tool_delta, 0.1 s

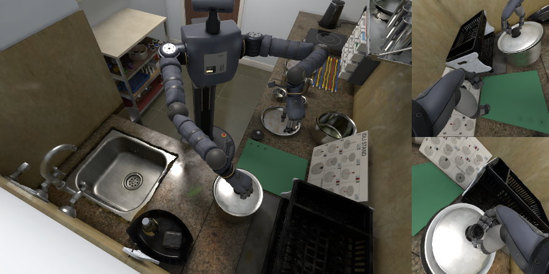R 148 812 328, 1 100 -1, 94 -1 -35, 30, tips 15 24 124, 20 71 125, 4 67 125, -13 64 122, -27 66 109. L 370 723 592, 0 100 -1, -9 1 100, 46, tips 15 -17 125, 24 -77 125, 7 -77 126, -10 -40 66, -21 -39 60. Base. Camera 1028, 1 81 59, 100 -1 0

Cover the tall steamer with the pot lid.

R499500512501501500485t502522494i500485496m501496499r500500500l500500500 L499497501500500500501t500500500i500500500m500499500r500500500l500500500 B500500500
